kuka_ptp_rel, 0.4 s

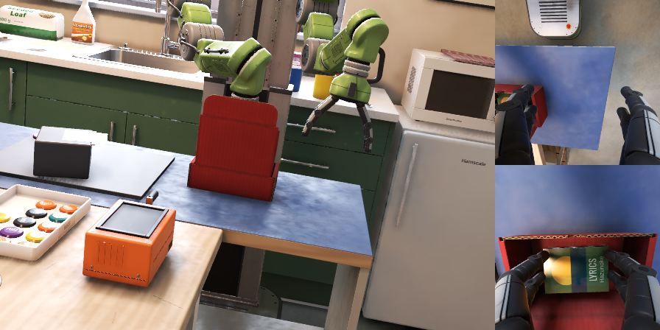R joints -30 16 29 54 136 130 74, 485 54 38, -10 0 -99, 0 100 0, 82, tips 19 -51 149, 18 47 148, -18 55 147, -18 -60 146. L joints 17 -35 69 83 69 -150 -43, 400 271 130, 7 -9 -99, 2 100 -8, 126, tips 18 74 147, 18 -74 147, -18 -74 147, -18 74 146. Torso joints 809. Base. Camera 1787 180 452, -95 -7 -29, -12 98 14

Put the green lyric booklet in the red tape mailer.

R: GRIP(86.2)
R: SET_thumb({thumb_x 0.1, thumb_y -7.6, thumb_z -0.3})
R: SET_index({index_x 0.0, index_y 15.8, index_z 0.5})
R: SET_middle({middle_x 0.0, middle_y 22.6, middle_z 0.2})
R: SET_ring({ring_x 0.0, ring_y -25.6, ring_z -0.8})
